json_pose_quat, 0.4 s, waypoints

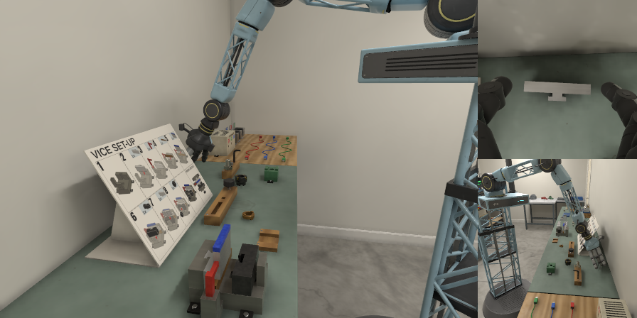R 803 407 69, 44 31 -84, 58 -81 1, 120, tips 0 -73 176, 30 124 157, 0 70 178, -30 124 157. Base. Camera -218 911 401, 76 -59 -26, -61 -79 0
{"arm": {"position": [0.803, 0.407, 0.069], "rotation": [0.083, -0.914, -0.295, -0.267], "gripper": 0.120, "thumb": [0.000, -0.073, 0.176], "index": [0.030, 0.124, 0.157], "middle": [0.000, 0.070, 0.178], "ring": [-0.030, 0.124, 0.157]}, "base": [0.000, 0.000, 0.000]}

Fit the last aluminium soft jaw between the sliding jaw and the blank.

{"arm": {"position": [0.802, 0.407, 0.041], "gripper": 0.121, "middle": [0.000, 0.071, 0.178], "ring": [-0.030, 0.125, 0.157]}}
